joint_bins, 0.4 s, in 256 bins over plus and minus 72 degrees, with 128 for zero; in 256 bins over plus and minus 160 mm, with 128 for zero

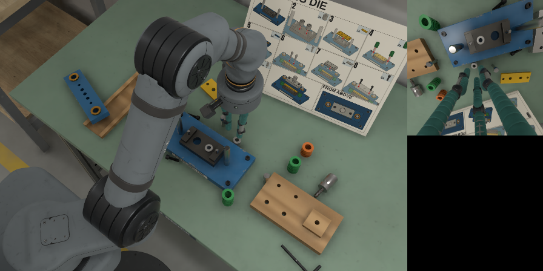R joints 39 -39 31 107 -12 48 -39, 542 -96 91, 0 0 -100, -44 90 1, 26. Torso joints 784. Camera 111 -365 970, 36 32 -88, 61 -79 -4

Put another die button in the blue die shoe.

128 129 134 126 129 124 124 51 128
